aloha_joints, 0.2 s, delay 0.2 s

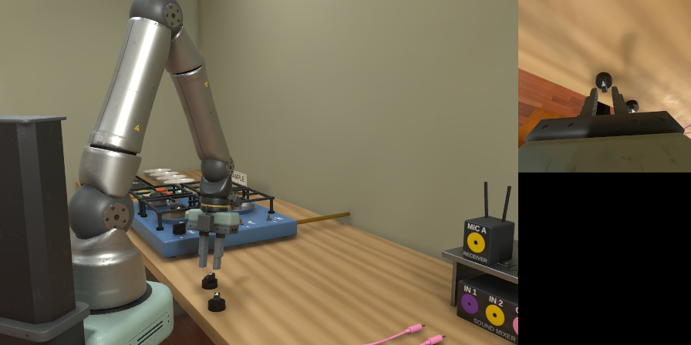R joints 22 16 8 141 -8 35 -5, 302 -78 906, -20 1 -98, -4 -100 0, 26. Torso joints 535. Base. Camera -657 -598 1307, 91 38 -17, 38 -93 -1
[0.390, 0.280, 0.145, 2.456, -0.139, 0.616, -0.084, 0.23, 0.535, 0.000, 0.000, 0.000]

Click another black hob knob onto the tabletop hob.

[0.373, 0.343, 0.131, 2.465, -0.159, 0.545, -0.052, 0.23, 0.535, 0.000, 0.000, 0.000]
